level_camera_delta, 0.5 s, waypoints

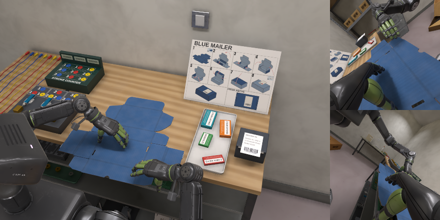R -102 994 692, -38 91 18, -83 -42 37, 96, tips 15 -12 123, 21 106 124, 4 106 125, -13 107 122, -28 104 102. L -260 991 892, 3 100 0, -96 2 27, 96, tips 15 12 123, 21 -106 124, 4 -106 125, -13 -107 122, -28 -104 102. Base. Camera 1868, -2 67 74, 100 3 0

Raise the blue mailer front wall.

R424555439517493535500t500500500i500499500 L500523499500501500500t500500500m500500500 B500500500
